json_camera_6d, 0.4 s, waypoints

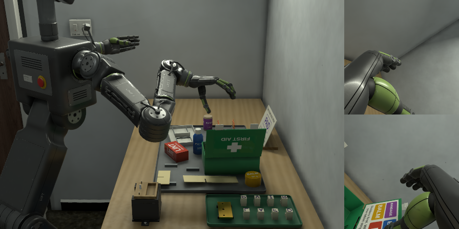R 175 -42 1516, 51 86 6, 86 -51 -2, 86, tips 15 -4 124, 21 96 126, 4 97 125, -12 97 122, -28 98 105. L -177 -331 1868, 97 -2 -24, -21 35 -91, 96, tips 15 12 123, 21 -106 124, 4 -106 125, -13 -107 122, -28 -104 102. Base. Camera 778, -2 -93 -35
{"right": {"position": [0.175, -0.042, 1.516], "rotation": [-0.014, -0.056, 0.998, 0.861, -0.509, -0.017], "gripper": 0.086, "thumb": [0.015, -0.004, 0.124], "index": [0.021, 0.096, 0.126], "middle": [0.004, 0.097, 0.125], "ring": [-0.012, 0.097, 0.122], "little": [-0.028, 0.098, 0.105]}, "left": {"position": [-0.177, -0.331, 1.868], "rotation": [-0.100, -0.935, -0.340, -0.214, 0.353, -0.911], "gripper": 0.096, "thumb": [0.015, 0.012, 0.123], "index": [0.021, -0.106, 0.124], "middle": [0.004, -0.106, 0.125], "ring": [-0.013, -0.107, 0.122], "little": [-0.028, -0.104, 0.102]}, "base": [0.000, 0.000, 0.000]}

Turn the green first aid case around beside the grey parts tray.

{"right": {"position": [0.202, -0.013, 1.525], "rotation": [-0.058, -0.078, 0.995, 0.925, -0.379, 0.024], "gripper": 0.053, "thumb": [0.015, 0.014, 0.125], "index": [0.021, 0.081, 0.126], "middle": [0.004, 0.080, 0.125], "ring": [-0.012, 0.081, 0.122], "little": [-0.027, 0.078, 0.109]}, "left": {"position": [-0.176, -0.331, 1.867], "rotation": [-0.101, -0.935, -0.339, -0.214, 0.354, -0.911], "gripper": 0.096, "thumb": [0.015, 0.012, 0.123], "index": [0.021, -0.106, 0.124], "middle": [0.004, -0.106, 0.125], "ring": [-0.013, -0.107, 0.122], "little": [-0.028, -0.104, 0.102]}, "base": [0.000, 0.000, 0.000]}
